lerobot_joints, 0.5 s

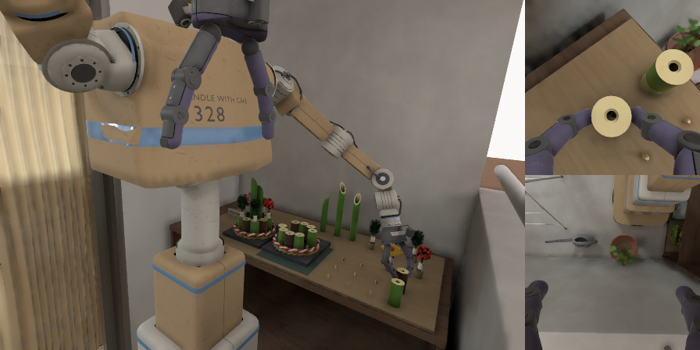R joints 141 34 -109 114 -84 42 76, 324 -249 535, 0 0 -100, 0 100 0, 126, tips 0 -74 146, 0 74 147. L joints 36 47 -58 46 -39 7 128, 437 446 73, 38 -27 -88, -57 -82 0, 34, tips 0 25 146, 0 -25 147. Torso joints 674. Base. Camera 533 -480 560, -56 80 -23, 81 59 5
{"right_j1.pos": 141.0, "right_j2.pos": 33.7, "right_j3.pos": -109.2, "right_j4.pos": 114.1, "right_j5.pos": -83.6, "right_j6.pos": 42.1, "right_j7.pos": 75.6, "right_grip.pos": 100, "right_thumb_x.pos": 0.0, "right_thumb_y.pos": -74.4, "right_thumb_z.pos": 146.1, "right_index_x.pos": 0.0, "right_index_y.pos": 73.6, "right_index_z.pos": 146.7, "left_j1.pos": 35.8, "left_j2.pos": 46.7, "left_j3.pos": -58.4, "left_j4.pos": 45.7, "left_j5.pos": -39.2, "left_j6.pos": 7.1, "left_j7.pos": 127.9, "left_grip.pos": 27, "left_thumb_x.pos": 0.0, "left_thumb_y.pos": 24.9, "left_thumb_z.pos": 145.8, "left_index_x.pos": 0.0, "left_index_y.pos": -25.4, "left_index_z.pos": 146.8, "t1.pos": 673.8, "forward.pos": 0.0, "left.pos": 0.0, "turn_left.pos": 0.0}

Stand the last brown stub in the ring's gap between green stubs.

{"right_j1.pos": 140.9, "right_j2.pos": 33.8, "right_j3.pos": -109.2, "right_j4.pos": 114.2, "right_j5.pos": -83.5, "right_j6.pos": 42.0, "right_j7.pos": 75.7, "right_grip.pos": 100, "right_thumb_x.pos": 0.0, "right_thumb_y.pos": -74.4, "right_thumb_z.pos": 146.1, "right_index_x.pos": 0.0, "right_index_y.pos": 73.6, "right_index_z.pos": 146.8, "left_j1.pos": 35.4, "left_j2.pos": 50.2, "left_j3.pos": -57.7, "left_j4.pos": 52.7, "left_j5.pos": -40.2, "left_j6.pos": 4.5, "left_j7.pos": 131.2, "left_grip.pos": 12, "left_thumb_x.pos": 0.0, "left_thumb_y.pos": 15.1, "left_thumb_z.pos": 143.3, "left_index_x.pos": 0.0, "left_index_y.pos": -11.0, "left_index_z.pos": 142.5, "t1.pos": 674.5, "forward.pos": 0.1, "left.pos": 0.0, "turn_left.pos": 0.0}
